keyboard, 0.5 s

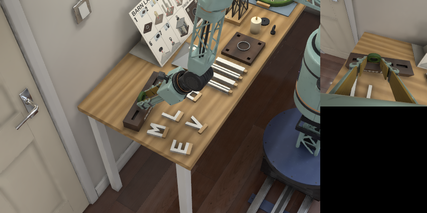R -163 1469 1175, -63 72 30, 42 -1 91, 55. Base. Camera 2334, -6 79 61, 100 7 0

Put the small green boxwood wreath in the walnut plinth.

> f10 z14
